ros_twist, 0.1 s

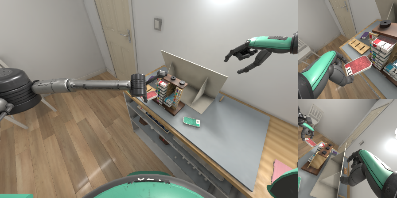R 473 -345 341, 28 22 -94, 72 60 35, 35, tips 15 12 124, 15 81 125, 7 44 74, -10 40 66, -21 39 60. L 477 31 146, 12 -22 -97, -87 -49 0, 27, tips 15 -17 124, 15 -75 125, 6 -45 63, -10 -42 56, -22 -41 51. Base. Head 0 45. Camera 99 0 543, 68 0 -74, 0 -100 0

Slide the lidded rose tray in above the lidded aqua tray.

right_twist: {linear: {x: 0.000, y: 0.000, z: 0.000}, angular: {x: 0.00, y: 0.00, z: 0.00}}
right_gripper: {position: 0.035}
right_thumb: {thumb_x: 0.000, thumb_y: 0.000, thumb_z: 0.000}
right_index: {index_x: 0.000, index_y: 0.000, index_z: 0.000}
right_middle: {middle_x: 0.000, middle_y: 0.000, middle_z: 0.000}
right_ring: {ring_x: 0.000, ring_y: 0.000, ring_z: 0.000}
right_little: {little_x: 0.000, little_y: 0.000, little_z: 0.000}
left_twist: {linear: {x: -0.167, y: -0.088, z: -0.009}, angular: {x: 0.07, y: -0.02, z: 0.68}}
left_gripper: {position: 0.012}
left_thumb: {thumb_x: 0.000, thumb_y: 0.000, thumb_z: 0.000}
left_index: {index_x: 0.000, index_y: 0.000, index_z: 0.000}
left_middle: {middle_x: 0.000, middle_y: 0.000, middle_z: 0.000}
left_ring: {ring_x: 0.000, ring_y: 0.000, ring_z: 0.000}
left_little: {little_x: 0.000, little_y: 0.000, little_z: 0.000}
cmd_vel: {linear: {x: 0.000, y: 0.000}, angular: {z: 0.00}}
head: {pan: 0.00, tilt: 0.00}
